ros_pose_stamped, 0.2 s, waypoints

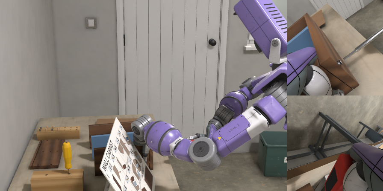R 436 36 82, 83 51 -22, -54 65 -54, 33, tips -4 22 121, 19 66 125, 4 74 126, -16 67 122. L 596 157 36, -4 5 -100, -54 84 6, 10, tips 16 -30 123, 22 -56 125, 4 -55 125, -12 -54 122. Base. Camera -39 1519 791, 40 -87 -29, -91 -42 -1
right_pose: {position: {x: 0.4364, y: 0.0363, z: 0.0821}, orientation: {x: -0.420, y: 0.660, z: -0.009, w: 0.623}}
right_gripper: {position: 0.0333}
right_thumb: {thumb_x: -0.0037, thumb_y: 0.0215, thumb_z: 0.1209}
right_index: {index_x: 0.0192, index_y: 0.0659, index_z: 0.1245}
right_middle: {middle_x: 0.0043, middle_y: 0.0737, middle_z: 0.1262}
right_ring: {ring_x: -0.0158, ring_y: 0.0670, ring_z: 0.1215}
left_pose: {position: {x: 0.5958, y: 0.1568, z: 0.0358}, orientation: {x: 0.283, y: -0.959, z: -0.029, w: 0.011}}
left_gripper: {position: 0.0102}
left_thumb: {thumb_x: 0.0159, thumb_y: -0.0303, thumb_z: 0.1234}
left_index: {index_x: 0.0215, index_y: -0.0560, index_z: 0.1249}
left_middle: {middle_x: 0.0044, middle_y: -0.0551, middle_z: 0.1252}
left_ring: {ring_x: -0.0123, ring_y: -0.0541, ring_z: 0.1216}
base: {forward: 0.0000, left: 0.0000, turn_left: 0.000}

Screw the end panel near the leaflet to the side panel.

right_pose: {position: {x: 0.4409, y: 0.0389, z: 0.0824}, orientation: {x: -0.417, y: 0.662, z: -0.004, w: 0.623}}
right_gripper: {position: 0.0188}
right_thumb: {thumb_x: 0.0095, thumb_y: 0.0693, thumb_z: 0.1002}
right_index: {index_x: 0.0195, index_y: 0.0390, index_z: 0.1127}
right_middle: {middle_x: 0.0043, middle_y: 0.0554, middle_z: 0.1199}
right_ring: {ring_x: -0.0116, ring_y: 0.0583, ring_z: 0.1195}
left_pose: {position: {x: 0.5925, y: 0.1600, z: 0.0191}, orientation: {x: 0.283, y: -0.958, z: -0.037, w: 0.015}}
left_gripper: {position: 0.0000}
left_thumb: {thumb_x: 0.0177, thumb_y: -0.0544, thumb_z: 0.1144}
left_index: {index_x: 0.0201, index_y: -0.0412, index_z: 0.1183}
left_middle: {middle_x: 0.0047, middle_y: -0.0462, middle_z: 0.1207}
left_ring: {ring_x: -0.0119, ring_y: -0.0512, ring_z: 0.1205}
base: {forward: 0.0001, left: 0.0000, turn_left: 0.000}
